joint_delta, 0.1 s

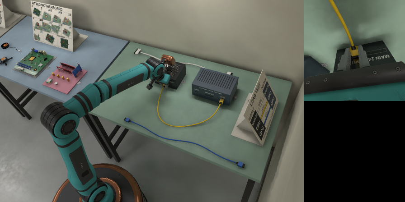R joints -12 4 106 5 52 -16, 730 155 49, 28 13 -95, -43 90 0, 19. Base. Camera 200 -759 1227, 27 57 -78, 80 -58 -15

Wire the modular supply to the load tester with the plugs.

R498510488499501503481 B500500500
